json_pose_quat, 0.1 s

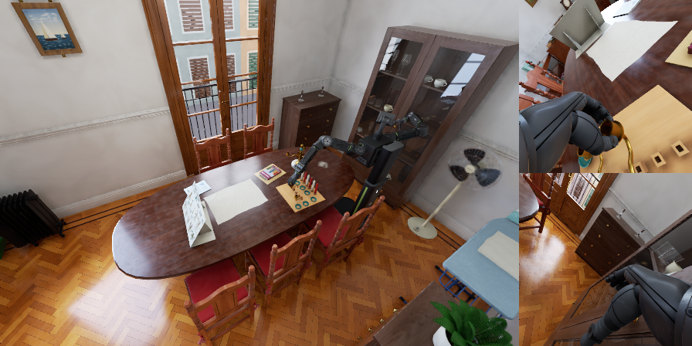R 215 -643 344, 0 0 -100, 100 0 0, 81, tips 13 -10 103, 18 89 104, 3 90 105, -11 90 102, -24 88 86. L 232 760 133, -2 -12 -99, 4 -99 12, 18, tips 12 -22 104, 21 -53 105, 5 -53 105, -9 -36 47, -18 -35 42. Base. Camera -796 1778 1497, 63 -41 -66, -52 -85 3
{"right": {"position": [0.215, -0.643, 0.344], "rotation": [0.001, -0.707, -0.707, 0.001], "gripper": 0.081, "thumb": [0.013, -0.010, 0.103], "index": [0.018, 0.089, 0.104], "middle": [0.003, 0.090, 0.105], "ring": [-0.011, 0.090, 0.102], "little": [-0.024, 0.088, 0.086]}, "left": {"position": [0.232, 0.760, 0.133], "rotation": [0.062, 0.998, 0.019, -0.011], "gripper": 0.018, "thumb": [0.012, -0.022, 0.104], "index": [0.021, -0.053, 0.105], "middle": [0.005, -0.053, 0.105], "ring": [-0.009, -0.036, 0.047], "little": [-0.018, -0.035, 0.042]}, "base": [0.000, 0.000, 0.000]}

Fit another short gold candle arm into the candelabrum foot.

{"right": {"position": [0.215, -0.644, 0.343], "rotation": [0.001, -0.707, -0.707, 0.000]}, "left": {"position": [0.277, 0.723, 0.166], "rotation": [0.058, 0.997, -0.055, -0.014], "gripper": 0.003, "thumb": [0.014, -0.040, 0.099], "index": [0.019, -0.044, 0.102], "middle": [0.005, -0.044, 0.101]}}
